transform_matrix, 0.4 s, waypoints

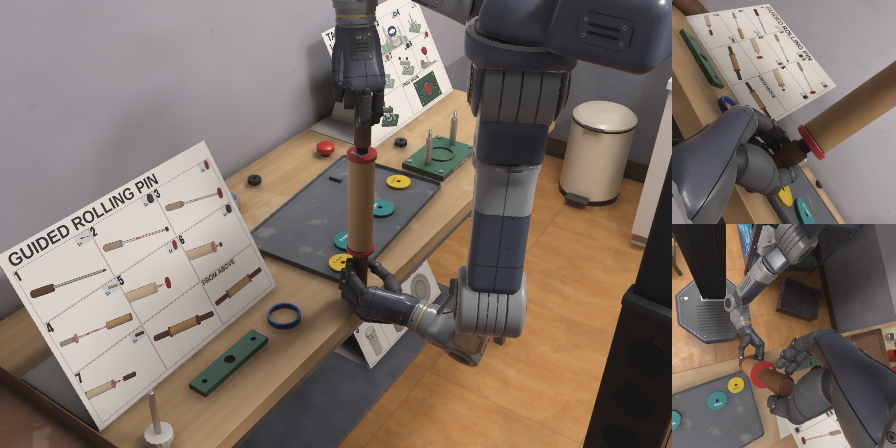R 383 103 382, 31 -28 -91, -68 60 -42, 35, tips 15 22 124, 24 72 125, 6 71 125, -10 40 61, -21 40 56. L 387 100 65, 88 -45 14, -44 -89 -11, 20, tips 15 -28 124, 21 -64 126, 4 -62 125, -12 -61 121, -28 -59 108. Base. Camera -273 969 904, 52 -64 -57, -77 -64 0
right matrix: -0.661 -0.683 0.311 0.383 -0.751 0.600 -0.277 0.103 0.003 -0.416 -0.909 0.382; gripper: 0.035; thumb: 0.015 0.022 0.124; index: 0.024 0.072 0.125; middle: 0.006 0.071 0.125; ring: -0.010 0.040 0.061; little: -0.021 0.040 0.056
left matrix: -0.170 -0.439 0.882 0.387 -0.036 -0.892 -0.451 0.100 0.985 -0.108 0.136 0.065; gripper: 0.020; thumb: 0.015 -0.028 0.124; index: 0.021 -0.064 0.126; middle: 0.004 -0.062 0.125; ring: -0.012 -0.061 0.121; little: -0.028 -0.059 0.108
base: 0.000 0.000 0.000

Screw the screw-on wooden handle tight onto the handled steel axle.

right matrix: -0.422 -0.828 0.371 0.383 -0.907 0.385 -0.173 0.102 0.001 -0.409 -0.913 0.382; gripper: 0.034; thumb: 0.014 0.022 0.124; middle: 0.006 0.070 0.125; little: -0.021 0.040 0.055
left matrix: -0.162 -0.440 0.883 0.386 -0.042 -0.891 -0.452 0.101 0.986 -0.110 0.126 0.062; gripper: 0.005; thumb: 0.010 -0.059 0.112; index: 0.020 -0.045 0.119; middle: 0.004 -0.055 0.122; ring: -0.012 -0.056 0.120; little: -0.027 -0.058 0.108
